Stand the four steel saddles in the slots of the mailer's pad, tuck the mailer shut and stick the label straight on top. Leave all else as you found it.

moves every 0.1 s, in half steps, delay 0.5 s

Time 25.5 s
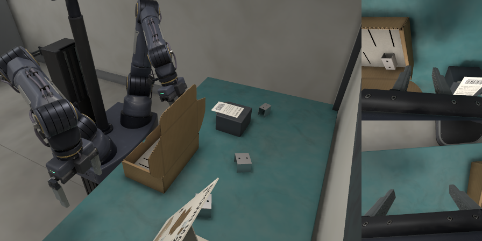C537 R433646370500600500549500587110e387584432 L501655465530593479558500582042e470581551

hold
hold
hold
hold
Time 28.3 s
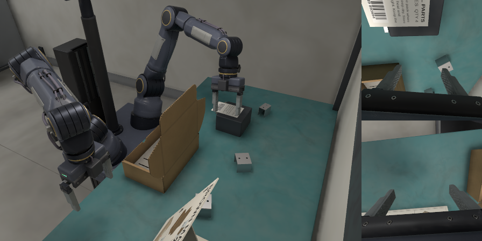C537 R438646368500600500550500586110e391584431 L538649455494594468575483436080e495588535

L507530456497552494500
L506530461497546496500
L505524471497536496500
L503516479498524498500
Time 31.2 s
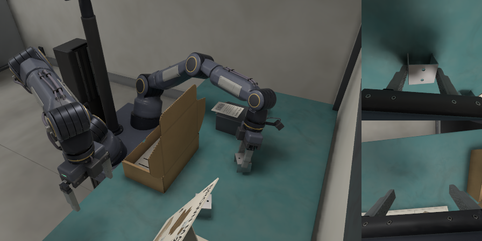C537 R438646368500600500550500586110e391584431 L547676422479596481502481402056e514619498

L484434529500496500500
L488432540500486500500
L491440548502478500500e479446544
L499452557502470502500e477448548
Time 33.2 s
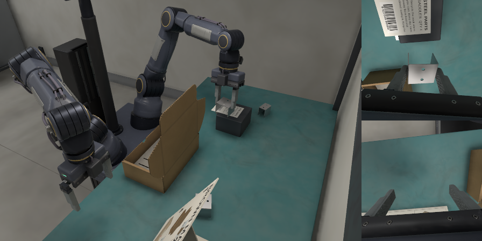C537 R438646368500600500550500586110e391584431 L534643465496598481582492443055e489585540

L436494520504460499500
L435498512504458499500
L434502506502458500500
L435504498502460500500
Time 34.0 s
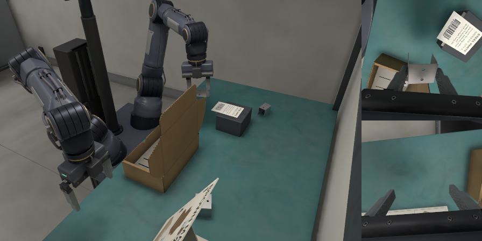C537 R438646368500600500550500586110e391584431 L510640474507599487600492496055e476582555

L449516470498460498500
L452518463496458499500
L453520461494458501500
L461520458494460501500
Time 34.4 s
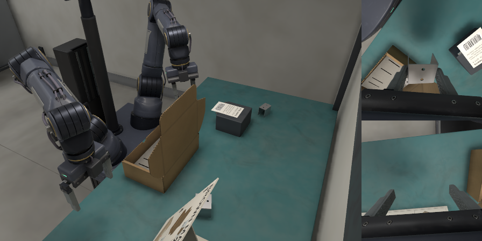C537 R438646368500600500550500586110e391584431 L497642472511599490597492524055e475582555

L468520454494462501500
L474520450492460501500
L480520449490462502500
L484522448490462502500
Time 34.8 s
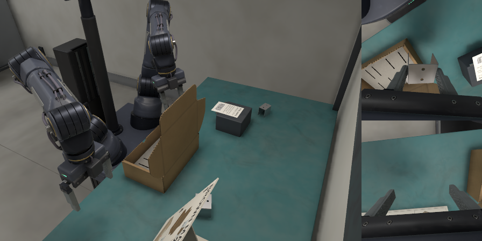C537 R438646368500600500550500586110e391584431 L487646464515599492585492552055e474581547

L486520452490466502500
L490514463492474501500
L492508477494482499500e484500476
L496502490496490499500
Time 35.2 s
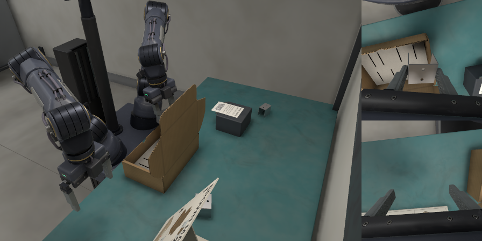C537 R438646368500600500550500586110e391584431 L481651454516598491568495574055e472580536

hold
hold
hold
L499506504504500497500
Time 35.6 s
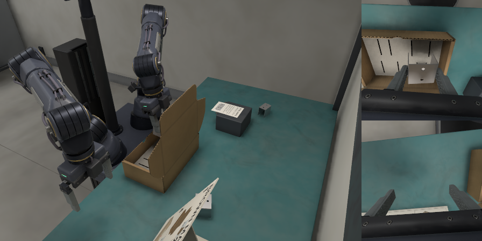C537 R438646368500600500550500586110e391584431 L479654445518598490552499586055e470581528

L497516507509500494500
L493530509513500492500
L491540509515500490500
L493546509515498490500
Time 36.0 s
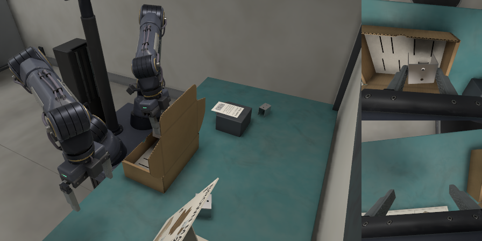C537 R438646368500600500550500586110e391584431 L479654445518598489551500586055e469581528

L495546507511498492500
L499534504506500497500
L499520504
L499508504
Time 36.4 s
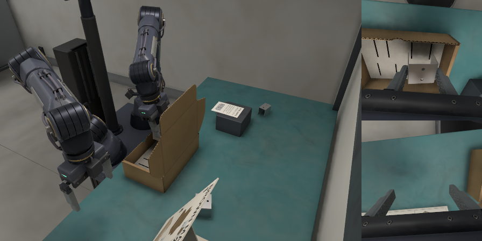C537 R438646368500600500550500586110e391584431 L478660446523597497550491586055e467582523

L498502502
hold
hold
L500500502
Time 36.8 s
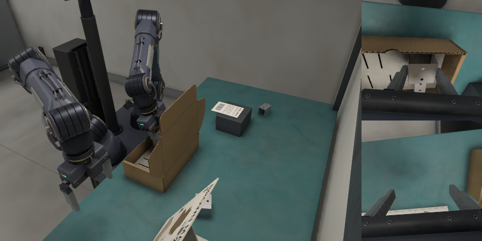C537 R438646368500600500550500586110e391584431 L478668446526596503549484585055e466583518

L502502502
L502508502
L502514502
L500520502
L501520504
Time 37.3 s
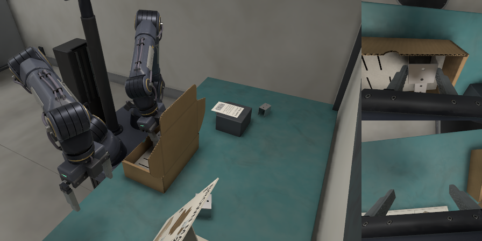C537 R438646368500600500550500586110e391584431 L478668446526596502549484585055e466583518

L499516504
L498510502
hold
hold
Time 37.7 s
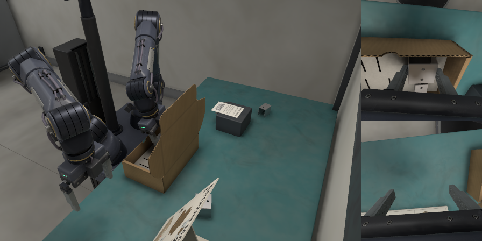C537 R438646368500600500550500586110e391584431 L478671446526596502550484585055e466583517

hold
L500500502500498500511
hold
hold
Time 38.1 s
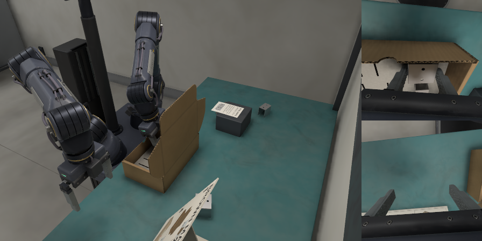C537 R438646368500600500550500586110e391584431 L478674446526596502549484585055e466584516

hold
L499492504
L497478505
L495456505
L491432508
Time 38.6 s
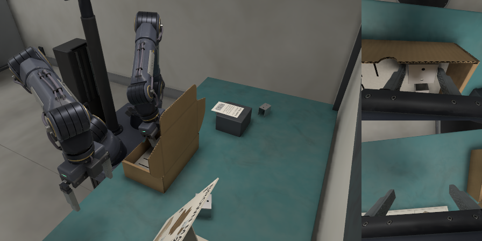C537 R438646368500600500550500586110e391584431 L478674446526596503549484586066e466584515

L496420515500498498500
L506418527498492498500
L523424545498484498492
L541434566495474497500
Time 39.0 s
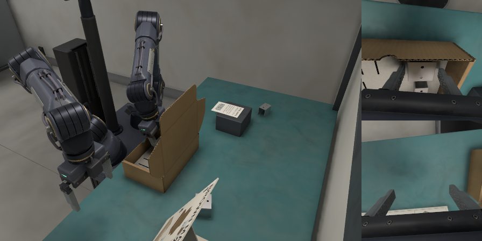C537 R438646368500600500550500586110e391584431 L478670446526596503549484586066e466583517

L557450578495470497500
L568458584495466497500
L576470581496466499500
L582478580496466501500
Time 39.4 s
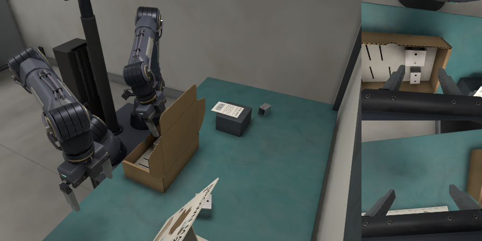C537 R438646368500600500550500586110e391584431 L479653451527596503544485589066e467581527

L587486575494470503500
L593492572495470505500
L596498566497470505500
L597504560497470505500
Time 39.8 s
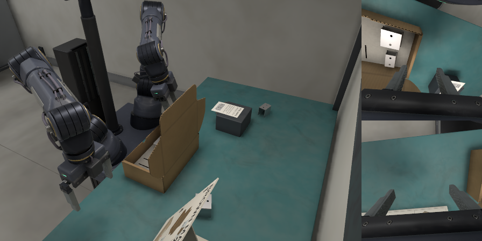C537 R438646368500600500550500586110e391584431 L493645467528596506522488597058e470580542

L602510555497468505500
L601516551497468505500
L602520544496468503500
L604522540496468503500
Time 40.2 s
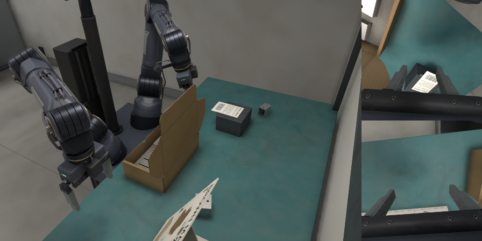C537 R438646368500600500550500586110e391584431 L511643482523597508501492600058e473581551

L607526534498468502500
L608530529498466500500
L609532521498464498500
L608530515497462494500
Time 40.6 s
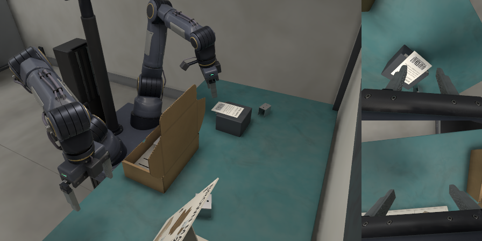C537 R438646368500600500550500586110e391584431 L533646492517598510478494597058e477581550

L603530508497464492500
L598530503497464492500
L585526499499468492500
L560518496499478494500
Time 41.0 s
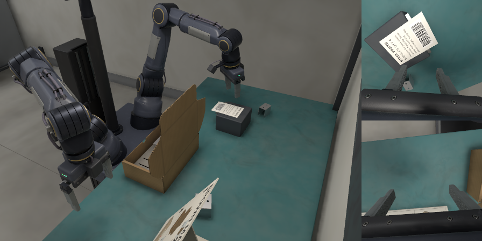C537 R438646368500600500550500586110e391584431 L555652498513598512455495589058e485584538

L532510497499488494500
L512502500
hold
hold
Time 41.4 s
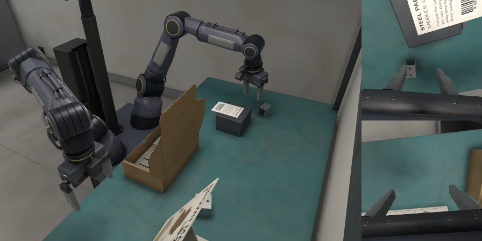C537 R438646368500600500550500586110e391584431 L575659499514598515434498575058e498591526

hold
hold
hold
L498500500
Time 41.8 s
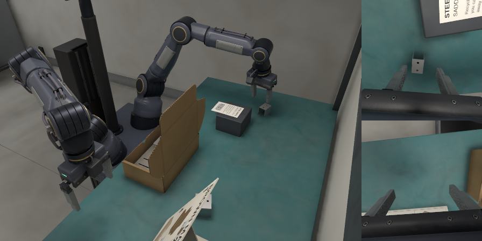C537 R438646368500600500550500586110e391584431 L580660498515598515430500572058e500593523

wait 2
L498498500
hold
L498500502
L505510505
L514522510
L525540516
L529552520
L525556516
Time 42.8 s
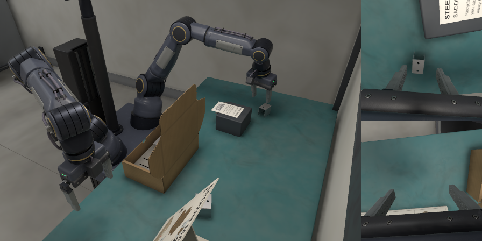C537 R438646368500600500550500586110e391584431 L579660498515598515430500572058e500593523

L516552512
L505536507
L501522504498502500500
L498508502
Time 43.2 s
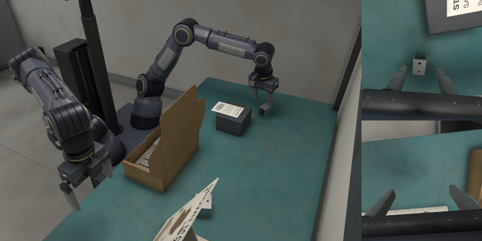C537 R438646368500600500550500586110e391584431 L584667500515598515430500572058e504596522

L498502502500500500500
hold
L500498500500500500460
L500498500500500500460
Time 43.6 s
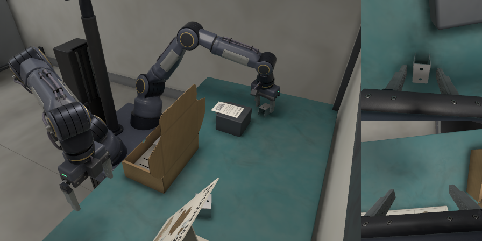C537 R438646368500600500550500586110e391584431 L586676502515598515431500572058e507598522

L498500502500500500460
L498500502500500500460
L498498502500500500460
hold
